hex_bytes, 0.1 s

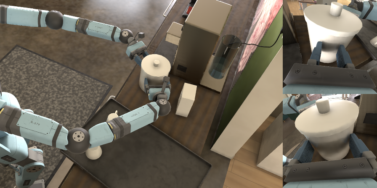R 189 1125 880, -10 20 97, 100 1 10, 94. L 133 1125 1011, 59 20 -78, -80 0 -60, 40. Camera 1225, 8 81 58, 99 -10 0

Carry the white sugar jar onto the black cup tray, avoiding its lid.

8268007F98008008000008267FF7F8800800800937
